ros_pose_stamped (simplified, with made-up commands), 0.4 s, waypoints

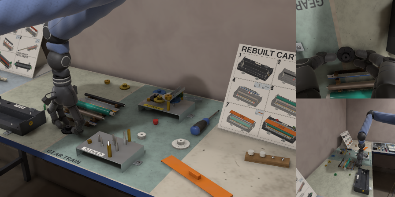R 547 -21 6, 0 0 -100, -13 99 0, 47, tips 0 -36 158, 15 34 160, -15 34 160. Base. Camera 30 -1209 727, 53 73 -44, 80 -60 -4
pose: {position: {x: 0.5474, y: -0.0211, z: 0.0056}, orientation: {x: -0.066, y: 0.998, z: -0.001, w: 0.001}}
gripper: {position: 0.0475}
thumb: {thumb_x: 0.0000, thumb_y: -0.0357, thumb_z: 0.1585}
index: {index_x: 0.0152, index_y: 0.0343, index_z: 0.1603}
middle: {middle_x: -0.0152, middle_y: 0.0343, middle_z: 0.1603}
base: {forward: 0.0000, left: 0.0000, turn_left: 0.000}

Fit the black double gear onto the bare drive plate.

pose: {position: {x: 0.5472, y: -0.0208, z: 0.0028}, orientation: {x: -0.066, y: 0.998, z: -0.001, w: 0.001}}
gripper: {position: 0.0477}
thumb: {thumb_x: 0.0000, thumb_y: -0.0357, thumb_z: 0.1590}
index: {index_x: 0.0152, index_y: 0.0342, index_z: 0.1603}
middle: {middle_x: -0.0152, middle_y: 0.0342, middle_z: 0.1603}
base: {forward: 0.0002, left: -0.0001, turn_left: 0.000}
